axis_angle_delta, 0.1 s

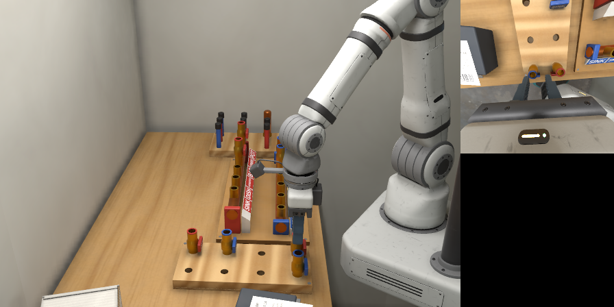R 198 342 126, 1 0 -100, 54 -84 0, 33. Base. Camera -246 1136 749, 55 -71 -43, -80 -61 -2

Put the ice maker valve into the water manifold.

position: -0.9 0.8 -1.6; rotation: 0.60 0.80 0.02 0.4
base: 0.0 0.0 0.0
